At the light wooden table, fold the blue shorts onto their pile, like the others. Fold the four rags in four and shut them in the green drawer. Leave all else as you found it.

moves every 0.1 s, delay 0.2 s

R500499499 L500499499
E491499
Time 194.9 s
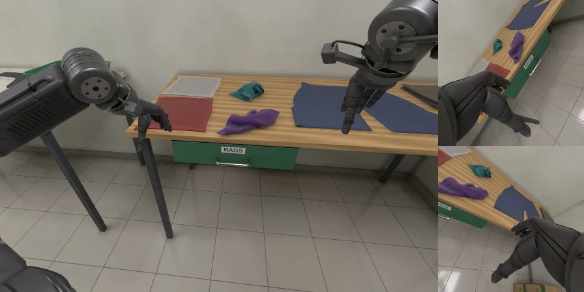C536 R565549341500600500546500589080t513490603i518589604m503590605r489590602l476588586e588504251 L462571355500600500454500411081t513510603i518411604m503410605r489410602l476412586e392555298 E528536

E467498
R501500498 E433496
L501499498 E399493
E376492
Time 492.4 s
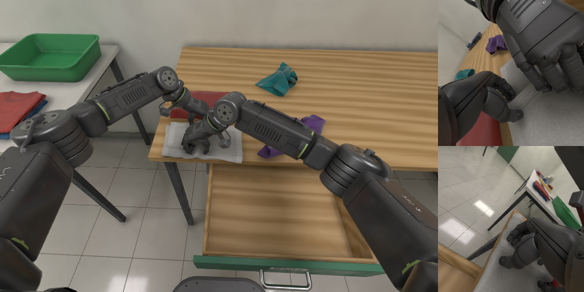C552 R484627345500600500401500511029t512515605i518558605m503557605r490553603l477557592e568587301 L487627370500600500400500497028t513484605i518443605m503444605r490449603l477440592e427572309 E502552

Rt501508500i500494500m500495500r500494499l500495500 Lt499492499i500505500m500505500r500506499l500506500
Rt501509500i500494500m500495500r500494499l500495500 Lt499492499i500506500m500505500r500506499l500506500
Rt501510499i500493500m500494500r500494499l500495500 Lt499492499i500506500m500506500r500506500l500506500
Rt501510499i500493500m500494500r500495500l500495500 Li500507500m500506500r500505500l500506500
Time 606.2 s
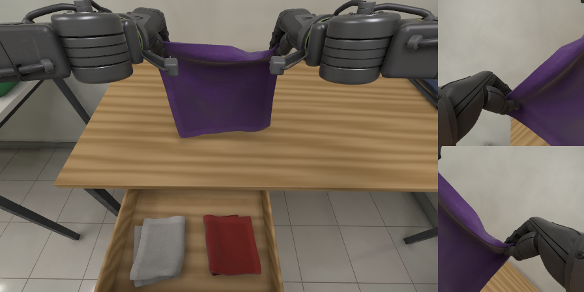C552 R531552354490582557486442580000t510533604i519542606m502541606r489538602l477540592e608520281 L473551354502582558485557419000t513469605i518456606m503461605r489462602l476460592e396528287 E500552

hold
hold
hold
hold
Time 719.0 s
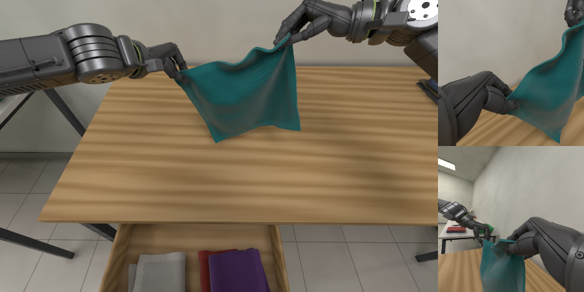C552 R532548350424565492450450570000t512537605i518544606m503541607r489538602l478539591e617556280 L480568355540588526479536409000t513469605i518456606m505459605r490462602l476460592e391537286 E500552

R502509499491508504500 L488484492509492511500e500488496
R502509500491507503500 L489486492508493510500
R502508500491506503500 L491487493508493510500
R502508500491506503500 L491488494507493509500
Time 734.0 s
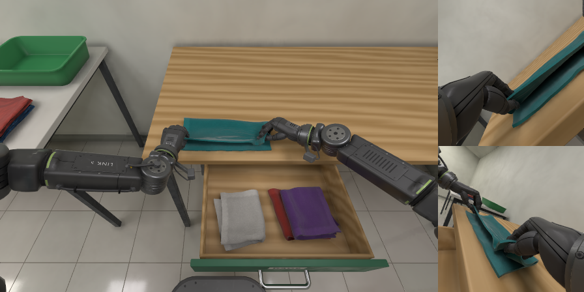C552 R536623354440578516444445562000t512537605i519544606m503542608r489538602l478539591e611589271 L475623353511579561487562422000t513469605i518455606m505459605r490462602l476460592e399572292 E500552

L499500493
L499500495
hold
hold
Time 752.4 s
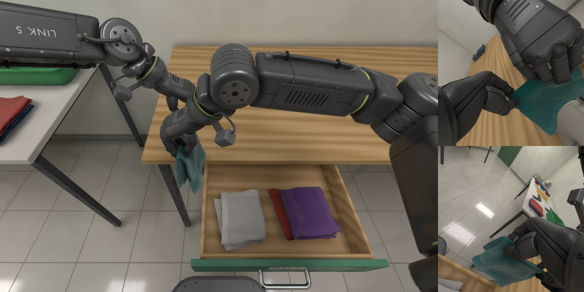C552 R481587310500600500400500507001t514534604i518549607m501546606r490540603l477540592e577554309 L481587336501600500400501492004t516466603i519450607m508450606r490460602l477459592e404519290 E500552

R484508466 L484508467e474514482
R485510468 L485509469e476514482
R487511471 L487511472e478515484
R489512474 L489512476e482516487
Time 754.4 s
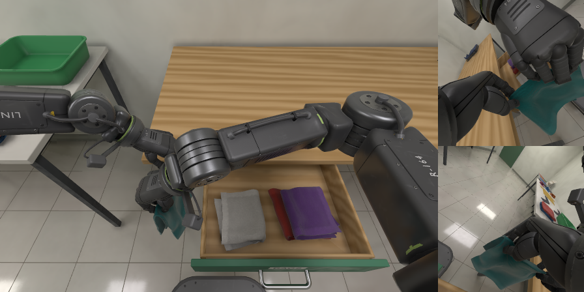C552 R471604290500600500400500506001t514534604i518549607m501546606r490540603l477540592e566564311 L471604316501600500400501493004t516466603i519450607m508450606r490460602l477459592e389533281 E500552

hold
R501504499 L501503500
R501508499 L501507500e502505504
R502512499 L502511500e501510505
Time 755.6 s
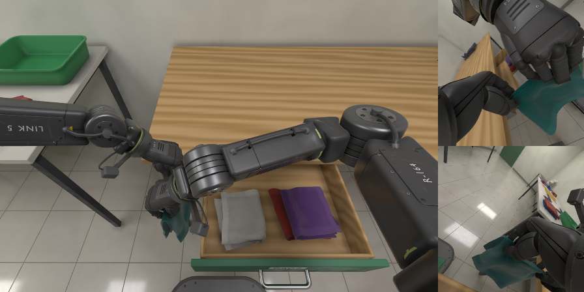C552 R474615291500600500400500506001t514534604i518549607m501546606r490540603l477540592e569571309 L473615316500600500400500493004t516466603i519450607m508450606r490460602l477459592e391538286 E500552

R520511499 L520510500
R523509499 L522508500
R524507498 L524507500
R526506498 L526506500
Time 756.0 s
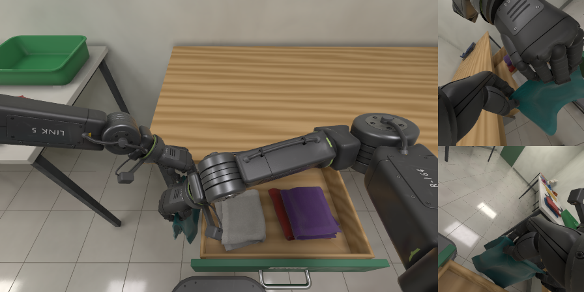C552 R480620291500600500400500507001t514534604i518549607m501546606r490540603l477540592e576573307 L480620316500600500400500493004t516466603i519450607m508450606r490460602l477459592e397538292 E500552

R527506498 L527506499
R526507499 L526506499
R525507499500500501500 L526506499500500501500
R524508499 L525507499e539484519
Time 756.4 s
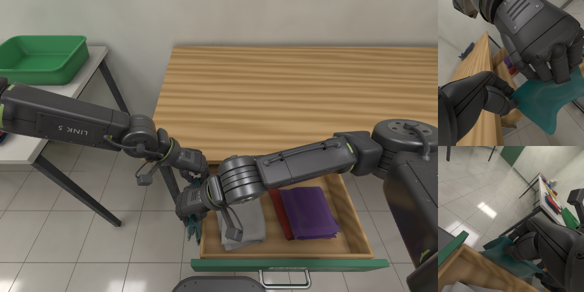C552 R489622290500600500400500506001t514534604i518549607m501546606r490540603l477540592e585573303 L488622316500600500400500493004t516466603i519450607m508450606r490460602l477459592e406536299 E500552

R524508498500500502500 L524507499500501502500e559465519
R523508498500500502500 L522507500e565459515
R522507499500500503500 L520506500501500502500e561469510
R520506499 L519506501501499502500
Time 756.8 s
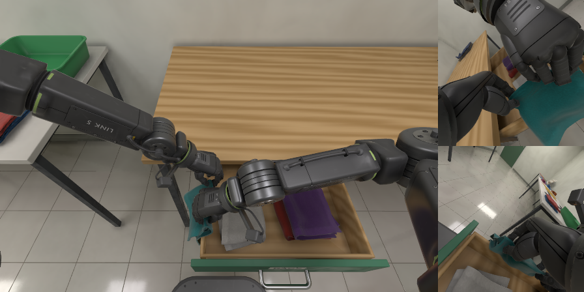C552 R497625290498600500400498506001t514534604i518549607m501546606r490539603l477540592e594573297 L497625315499600499400499494004t516466603i519450607m508450606r490460602l477459592e424527305 E500552

R518506499500500502500 L517506500
R516506499500501502500 L516505500500500501500
R514506498 L515505500500500501500
R513505498500500501500 L513504499500500501500
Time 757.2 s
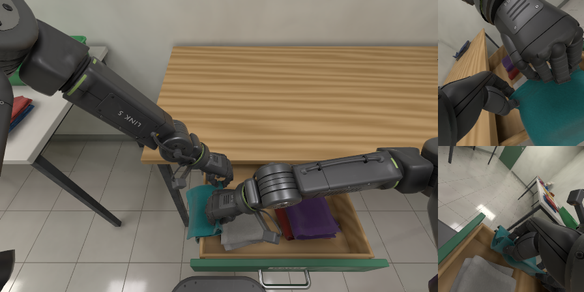C552 R503627291495600500400495506001t514534604i518549607m501546606r490540603l477540592e602573292 L502627316497600500400497493004t516466603i519450607m508450606r490460602l477459592e438523307 E500552

R511504498500500501500 L511504499
L507502499500500501500
R503501498
hold
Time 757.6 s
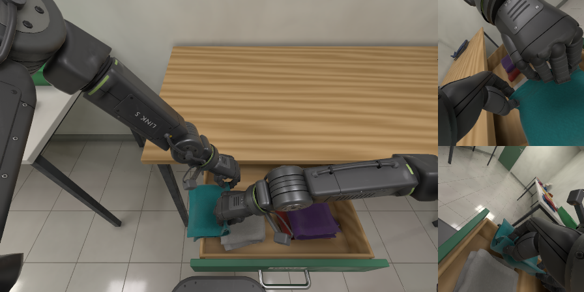C552 R507629291493600500400493506001t514534604i518549607m501546606r490540603l477540592e606572289 L507629316495600500400495493004t516466603i519450607m508450606r490460602l477459592e444523308 E500552

hold
hold
hold
hold
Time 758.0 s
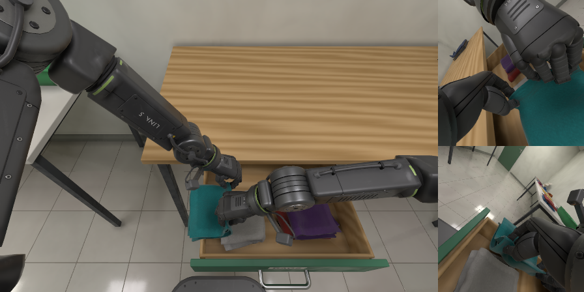C552 R507629291493600500400493506001t514534604i518550607m501546606r490540603l477540592e606572288 L507629316495600499400495493004t516466603i519450607m508450606r490460602l477459592e445523308 E500552

hold
hold
hold
hold
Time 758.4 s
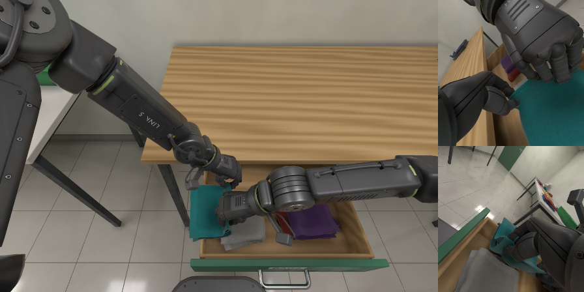C552 R507629291493600500400493506001t514534604i518550607m501546606r490540603l477540592e606572288 L507629316495600500400495493004t516466603i519450607m508450606r490460602l477459592e445523308 E500552

R502502499 L502501499
R506504499500500501500 L506503500
R510506499 L510505500500500501500
R512507498500500502500 L512506499
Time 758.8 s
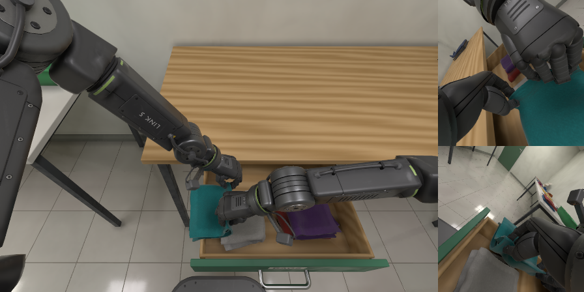C552 R508629291493600500400493506001t514534604i518549607m501546606r490540603l477540592e607572288 L508629316495600500400495493004t516466603i519450607m508450606r490460602l477459592e446523308 E500552

R514508498 L514508499500500502500
R516509499500500502500 L515509499
R517510499 L517510500500499502500
R517511499500501502500 L517510500500499502500
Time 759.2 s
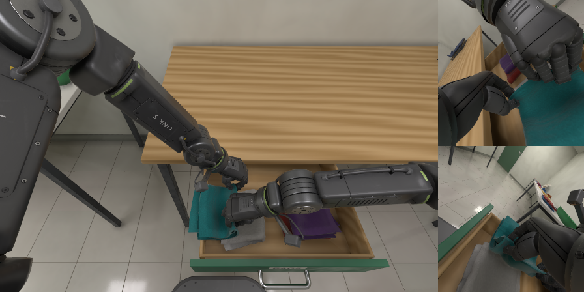C552 R513632291491600500401491506001t514534604i518550607m501546606r490540603l477540592e611571283 L512632316493600499400493493004t516466603i519450607m508450606r490460602l477459592e453524308 E500552

R518511499 L518511500500500502500
R518512499500501502500 L518511499500500502500
R518512499500500502500 L518511499
R518512499500500502500 L517511499500500502500
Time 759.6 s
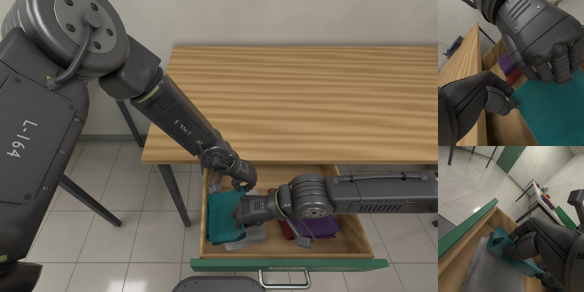C552 R519636291489599501401489507001t514534604i518550607m501546606r490540603l477540592e615570278 L519636316490600499401490493004t516466603i519450607m508451606r490460602l477459592e461527308 E500552

R517511499501500502500 L516511500
R516511499500500502500 L515511499499500502500
R514511498500500502500 L514510499
R513510499500500502500 L513509499500500501500
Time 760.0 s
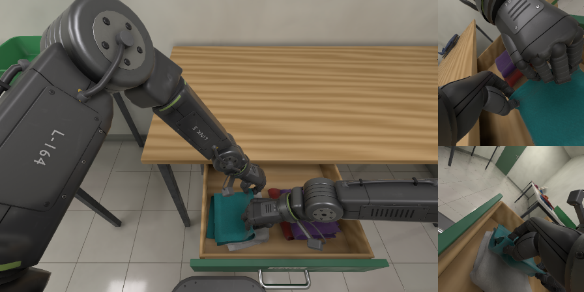C552 R525640291486599501401486506001t514534604i518550607m501546606r490540603l477540592e618568273 L525640316488599499401488493004t516467604i519450607m508451606r490460602l477459592e467531308 E500552

R511508499500501502500 L511507500
R510507499 L509506499500500501500
R506504499 L505504499
hold
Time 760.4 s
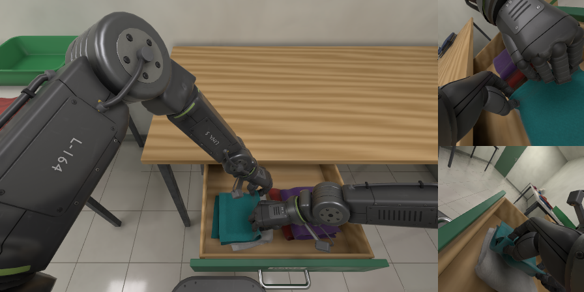C552 R529643291483599501402483507001t514534604i518550607m501546606r490540603l477540592e620567271 L529643316487599499401487493004t516467604i519450607m508451606r490460602l477459592e471535308 E500552

hold
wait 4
Rt504537476i497472486r501494497 Lt503464478i497525488m496514493
Rt502526486i498481491m503492495r500501499l498506501 Lt501475487i498518492m496510495r499494501l499495501
R499500498t499502497i499499497m502506498r499513500l498515501 Lt498498498i499501497m496497498r499485501l498487501
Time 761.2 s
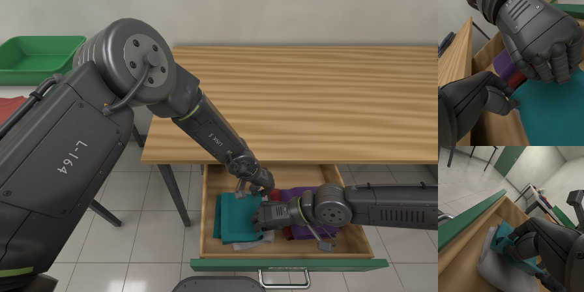C552 R530644291483599501402483507001t514534604i518550607m501546606r490540603l477540592e620567271 L530644316486599499401486493004t516467604i519450607m508451606r490460602l477459592e472536308 E500552

Rt498484501i498511499m502512499r499522500l499525500 Lt497516501i498488499m498488499r499478500l500481500
R499500499t497481501i497513499m501513499r500520500l501518499 Lt496519501i498487499m499487499r500483499l501483499
Rt498480501i498513499m501513499r501511499l501509499 Lt497520500i498488499m500488499r501490499
Rt499491500i500506500m500506500r501504499l501504499 Lt499508500i499495500m500496500l501494499
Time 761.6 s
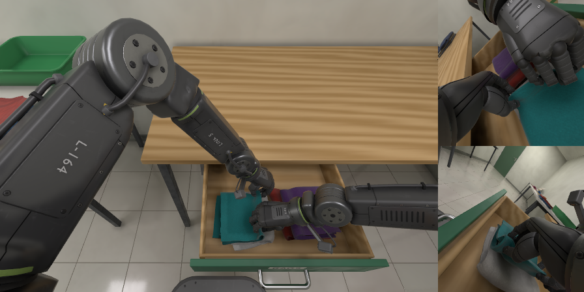C552 R530644291483599501402483507015t514527604i518555606m503555605r489556603l475558593e620567270 L530643316486599499401486493017t514473604i518444606m503443605r488443603l475444593e472536308 E500552

Rt500498500i500501500 Lt500501500i499500500
Rt500502500 Li500501500
R499500499i500498500m500499500 L499500499m500501500
Ri500499500
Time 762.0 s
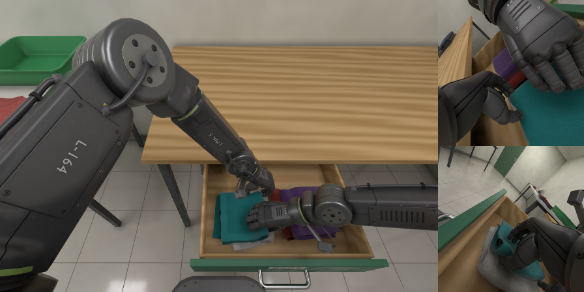C552 R530644291483599501402483507035t512515604i517563605m503563605r490563602l476565592e620567270 L530644316486599499401486493035t513484604i517437605m503437605r490437602l477435591e472536308 E500552

L499501499
R499500499
R499501499
L499500499
hold
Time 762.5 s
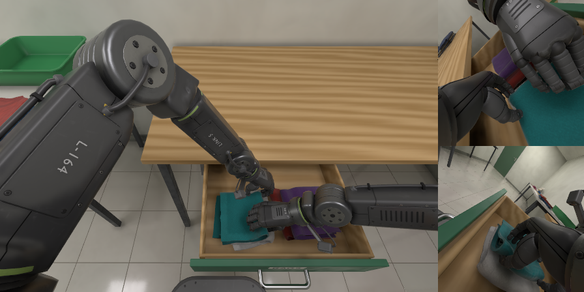C552 R530644291483599501402483507034t512516604i517563605m503563605r490563602l476565592e620567270 L530644316486599499401486493035t513484604i517437605m503437605r490437602l477435591e472536308 E500552

L500500499
L500500499
hold
hold
hold
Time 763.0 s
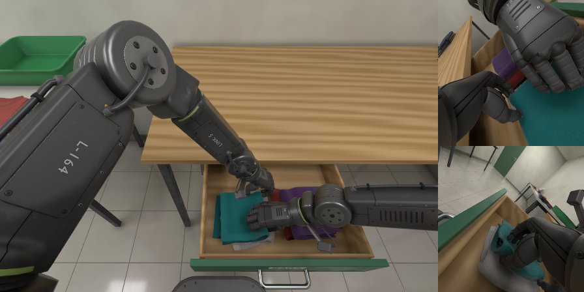C552 R530644291483599501402483507034t512516604i517563605m503563605r490563602l476565592e620567271 L530644316486599498401486493035t513484604i517437605m503437605r490437602l477435591e472536308 E500552

hold
R498500499
hold
hold
R498499499
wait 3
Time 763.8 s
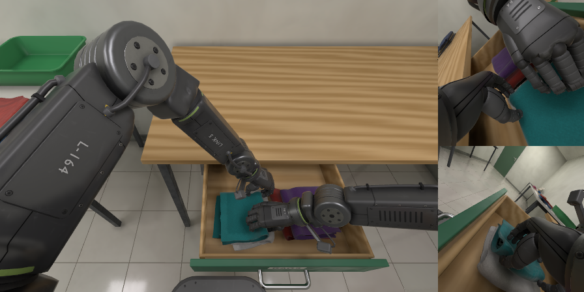C552 R530644291483599501402483507034t512516604i517563605m503563605r490563602l476565592e620567271 L530644316486599499401486493035t513484604i517437605m503437605r490437602l477435591e472536308 E500552

R500493499 L499492499
R500487499e503491499 L499483499
R501480499 L499475499
R501478499 L499472499
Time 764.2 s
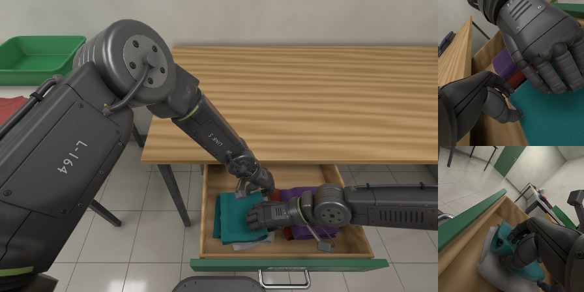C552 R530643291483599501402483507034t512516604i517563605m503563605r490563602l476565592e621566270 L530642316486599498401486493035t513484604i517437605m503437605r490437602l477435591e471534308 E500552

R502477499 L498470499501499499500
R503477500 L496470499501498498500
R503480500500502501500 L490469500501496496500
R504483502501504502500 L482469501500494494500
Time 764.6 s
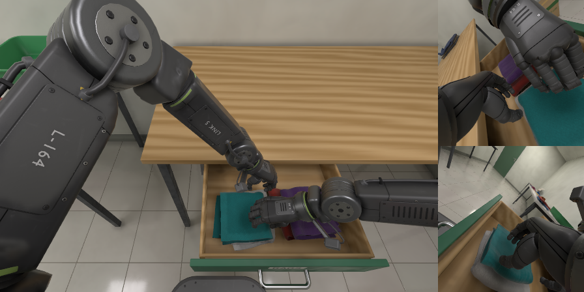C552 R531635291483599501402483507034t512516604i517563605m503563605r490563602l476565592e623562267 L529632316487599499401487492035t513484604i517437605m503437605r490437602l477435591e469526306 E500552

R504487503501507502500 L472468502500493493500
R505489505501510502500 L464470503501492492500
R506490507501512503500 L460472503501492493500
R507491509501512503500 L459475503501491493500e452482494
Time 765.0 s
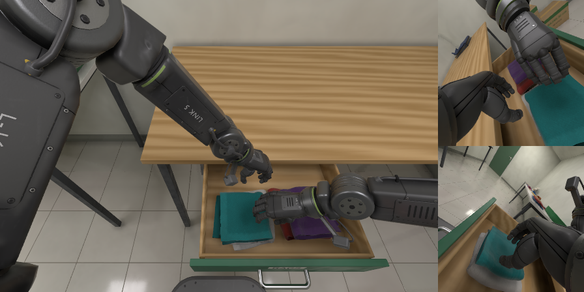C552 R533629293481598503403481514034t512516604i517563605m503563605r490563602l476565592e625560262 L521621317495600500401495484035t513484604i517437605m503437605r490437602l477435591e459516304 E500552

R508492511501513503500 L459477503502490494500e447488494
R508493512500513503500 L458479503502489494500e441494492
R508494512501513503500 L457480504502489495500e437499489
R508494511501513503500 L457480503502489495500e434503485
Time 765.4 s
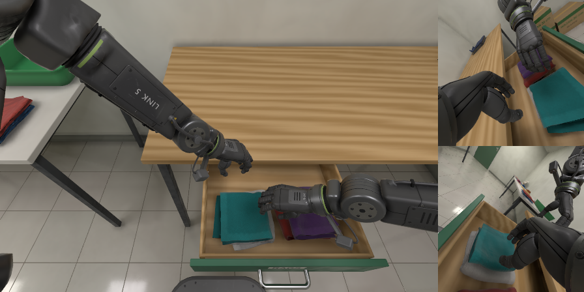C552 R536627297478597507407477529034t512516604i517563605m503563605r490563602l476565592e627559257 L508613319504600502404504472035t513484604i517437605m503437605r490437602l477435591e441510301 E500552

R507494510502513503500 L457481503503489496500e433507481
R507494509501513503500 L457483502503489496500e433512477
R507494509502513502500 L456485502502489496500e434517472
R507494509502513502500 L456486502502490496500e436521468
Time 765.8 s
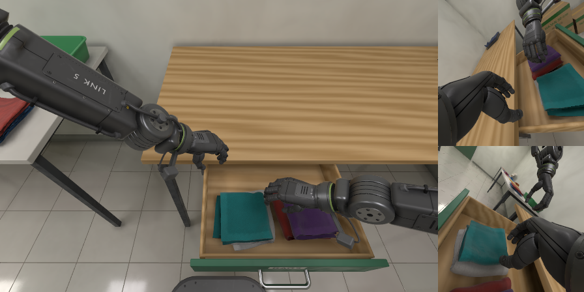C552 R539625301476596512414473542034t512516604i517563605m503563605r490563602l476565592e628559253 L493606321509599506409511460035t513484604i517437605m503437605r490437602l477435591e417512295 E500552

R507495509502512502500 L457488502502490496500e440524464
R506496508502511502500 L458489502502490496500e447527462
R506496507501511502500 L460492501502491496500e452529460
R506496507501510502500 L462493501502492496500e459531460
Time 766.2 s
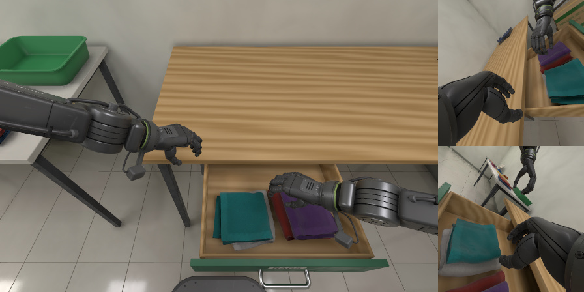C552 R541623304475595517421470554034t512516604i517563605m503563605r490563602l476565592e629559249 L478601322514599510416517449035t513484604i517437605m503437605r490437602l477435591e395521283 E500552

R505497507501509502500 L465495501502492497500e465530461
R504497506502508502500 L467496501502493497500e472529463
R504497505502508501500 L471498501501494498500e477526467
R504498504501507501500 L476498501501495498500e482523472
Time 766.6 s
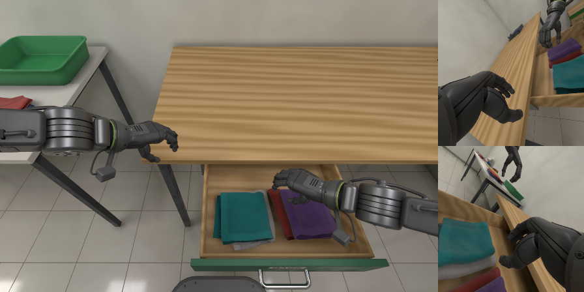C552 R543622307475595521429467562034t512516604i517563605m503563605r490563602l476565592e630559248 L466599323518597514422522441035t513484604i517437605m503437605r490437602l477435591e381531269 E500552

L484499500
R501499501
hold
hold
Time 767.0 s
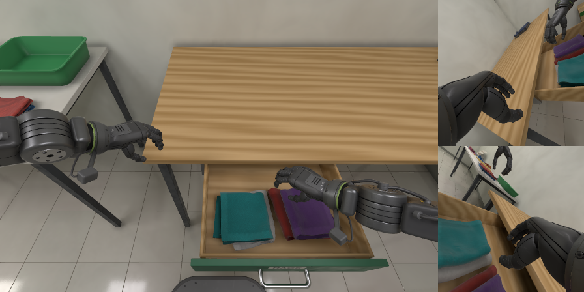C552 R545622309476594524433466566034t512516604i517563605m503563605r490563602l476565592e630559248 L459599323519597515426524438035t513484604i517437605m503437605r490437602l477435591e377538261 E500552

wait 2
R500500499
R501500499 L500500500
hold
R501500499
hold
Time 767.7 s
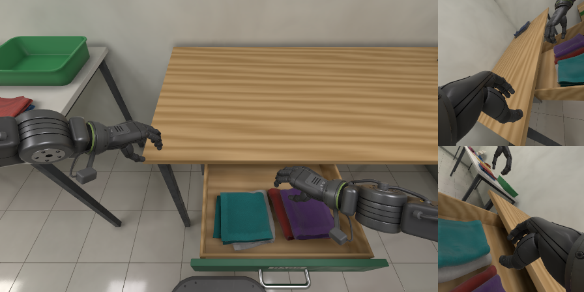C552 R545622309476594524433466566034t512516604i517563605m503563605r490563602l476565592e630559247 L459600323519597515426524438035t513484604i517437605m503437605r490437602l477435591e377538261 E500552

hold
B497500500
B487500500
B472500500
B457500500
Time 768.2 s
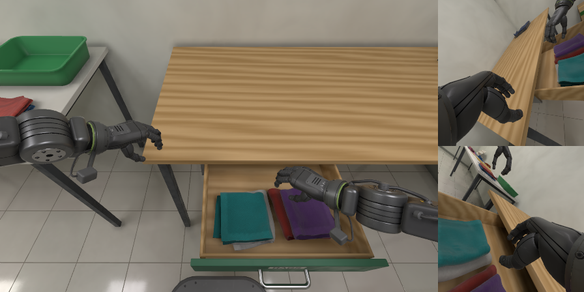C552 R545622308476594523433466566034t512516604i517563605m503563605r490563602l476565592e630559245 L459600323519597515425524438035t513484604i517437605m503437605r490437602l477435591e377538259 E500552

B447499500
B440499500
B438500499
B440500499
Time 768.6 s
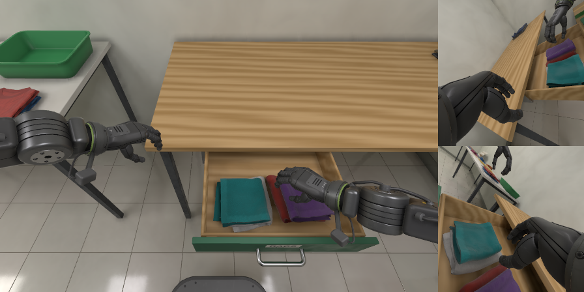C552 R545622308476594524433466566034t512516604i517563605m503563605r490563602l476565592e630559243 L459599323519597515425524438035t513484604i517437605m503437605r490437602l477435591e377538257 E500552

B446500500
B454499500
B467500500
B482500500
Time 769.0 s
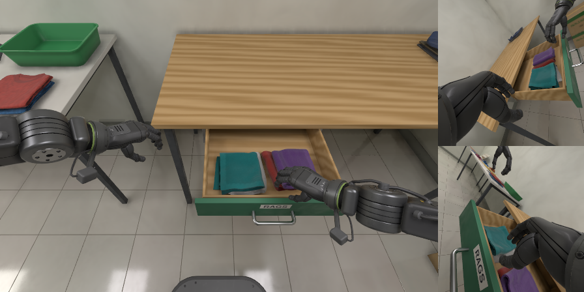C552 R545622309476594524433466566034t512516604i517563605m503563605r490563602l476565592e630559246 L459599324519597515426524438035t513484604i517437605m503437605r490437602l477435591e377538260 E500552

hold
L500502504
hold
hold
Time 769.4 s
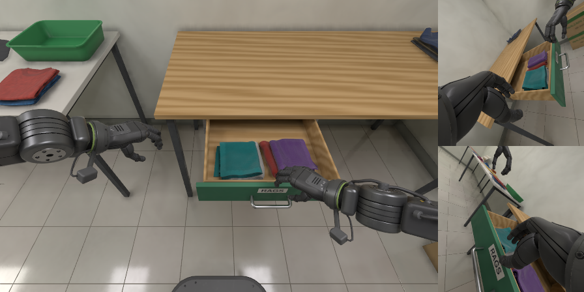C552 R545622309476594524433466566034t512516604i517563605m503563605r490563602l476565592e630559248 L459599324519597515426524438035t513484604i517437605m503437605r490437602l477435591e377538262 E500552

hold
hold
hold
hold
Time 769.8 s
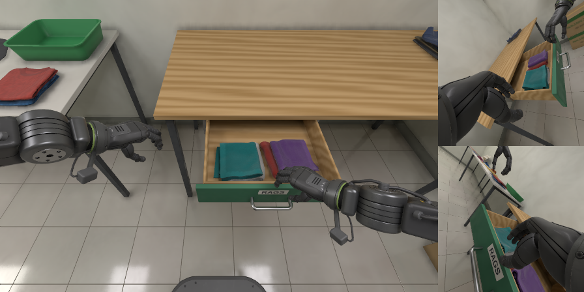C552 R545622309476594524433466566034t512516604i517563605m503563605r490563602l476565592e630559247 L459599323519597515426524438035t513484604i517437605m503437605r490437602l477435591e377538261 E500552

hold
hold
hold
R499509495501503500500t500498500i500502500m500502500r500502500l500502500
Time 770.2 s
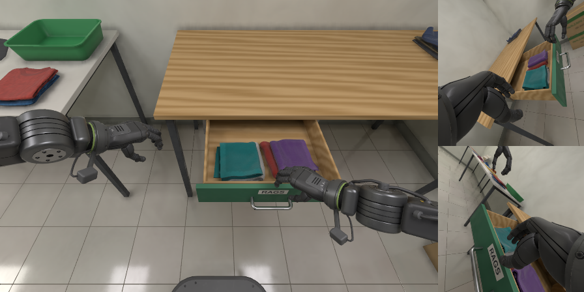C552 R545622309476594524433466566034t512516604i517563605m503563605r490563602l476565592e630559247 L459600323519597515426524438035t513484604i517437605m503437605r490437602l477435591e377538261 E500552

R499520490501505501500
R498528486502508502500
R498530485503510502500
R497528487504512503500
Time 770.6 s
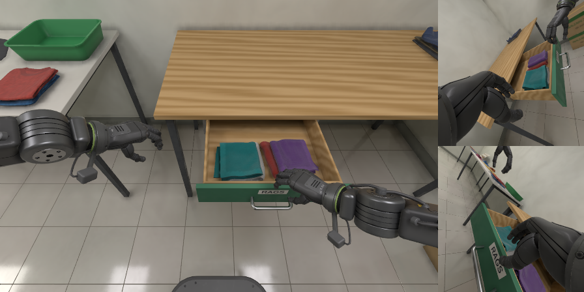C552 R545626307476594525436465568037t512515604i517564605m503564605r490565602l477567592e629562248 L459600323519597515426524438035t513484604i517437605m503437605r490437602l477435591e377538261 E500552

R497524490506514503500
R497520493507517504500
R497517494508518504500
R497515495508519504500
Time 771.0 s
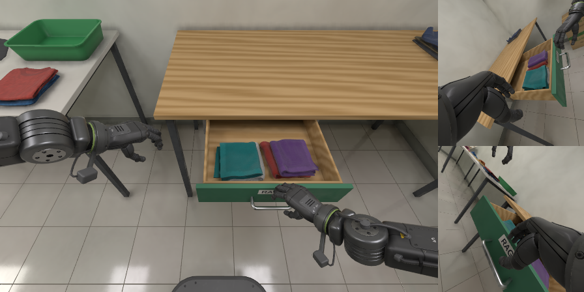C552 R544636303478592534448460575038t512514604i517565605m503565605r490565602l477567592e627570249 L459600323519597515426524438035t513484604i517437605m503437605r490437602l477435591e377538261 E500552

R497514495508519503500
R497513496508519503500
R496513497508519503500e483535505
R496512498509518503500
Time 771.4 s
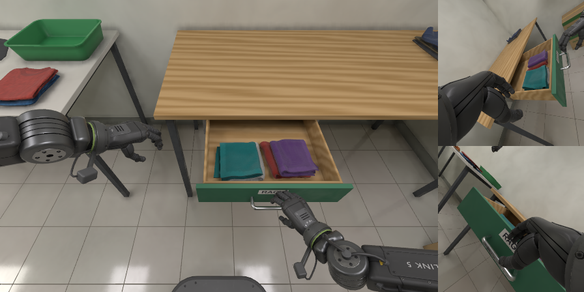C552 R543641302483587547468450581038t512514604i517565605m503565605r490565602l477567592e623582250 L459600323519597515426524438035t513484604i517437605m503437605r490437602l477435591e377538261 E500552

R496512498510516502500
R497510499510515501500e480534492
R497509499509513501500e481532487
R497508500507512501500e483527486
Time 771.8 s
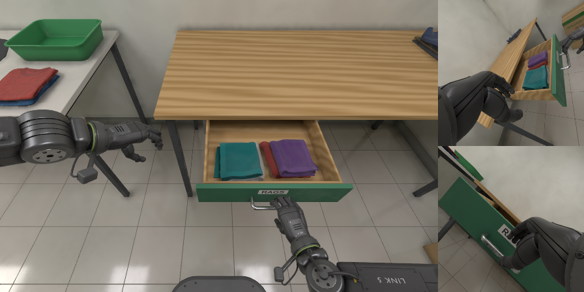C552 R542646302491580559487440579038t512514604i517565605m503565605r490565602l477567592e617594250 L459600323519597515426524438035t513484604i517437605m503437605r490437602l477435591e377538261 E500552

R498506500506510501500e485522489
Re490513493
R500502500502503500500
hold
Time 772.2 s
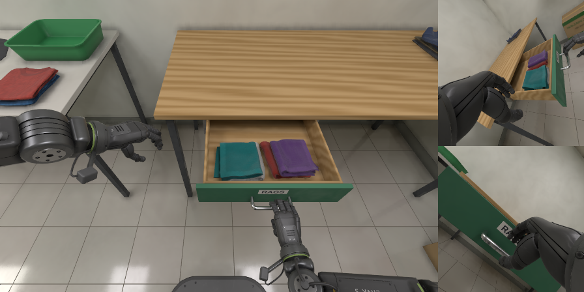C552 R541648303499575566499434575038t512514604i517565605m503565605r490565602l477567592e611602246 L459600323519597515426524438035t513484604i517437605m503437605r490437602l477435591e377538261 E500552

hold
hold
R500504503
R500508508e496504499
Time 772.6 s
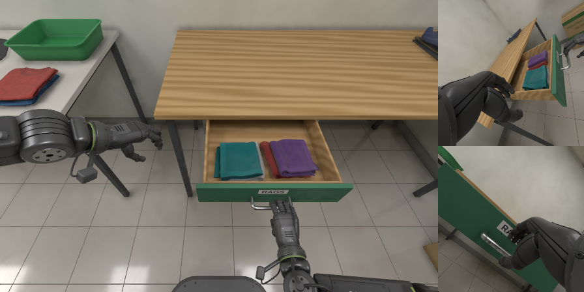C552 R541648303500574567500433574038t512514604i517565605m503565605r490565602l477567592e611602245 L459599324519597515426524438035t513484604i517437605m503437605r490437602l477435591e377538261 E500552

R500513512e494507496
R500515514e492509493
R500516513e492509494
R501513512e493508496
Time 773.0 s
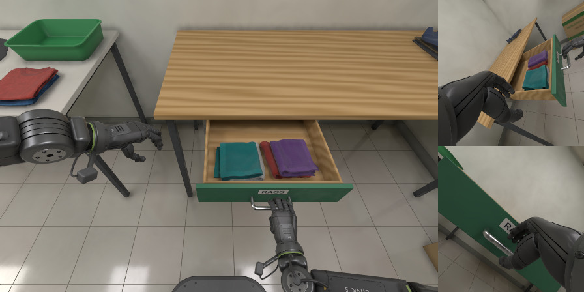C552 R541652306499574567500433574038t512514604i517565605m503565605r490565602l477567592e609604244 L459600323519597515426524438035t513484604i517437605m503437605r490437602l477435591e377538261 E500552

R501508507
R501503503
hold
R500500499
